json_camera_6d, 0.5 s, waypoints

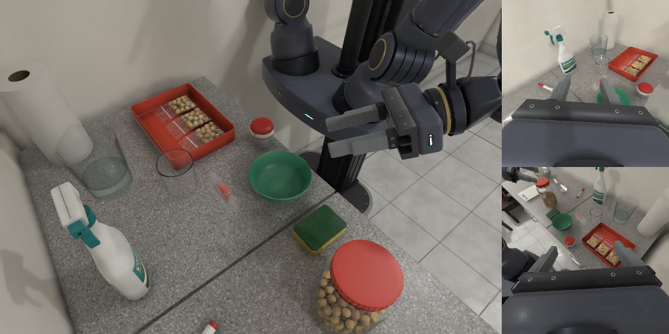R -56 -447 697, -8 99 -7, -99 -7 7, 110. L 124 -46 438, -92 20 33, 14 -62 77, 56. Camera 579, -2 -64 -77
{"right": {"position": [-0.056, -0.447, 0.697], "rotation": [-0.064, -0.079, -0.995, -0.995, -0.074, 0.070], "gripper": 0.110}, "left": {"position": [0.124, -0.046, 0.438], "rotation": [-0.364, -0.754, -0.547, 0.140, -0.625, 0.768], "gripper": 0.056}}

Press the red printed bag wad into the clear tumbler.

{"right": {"position": [-0.057, -0.446, 0.696], "rotation": [-0.064, -0.079, -0.995, -0.995, -0.074, 0.070], "gripper": 0.110}, "left": {"position": [0.023, 0.004, 0.522], "rotation": [-0.417, -0.843, -0.339, 0.630, -0.537, 0.561], "gripper": 0.056}}
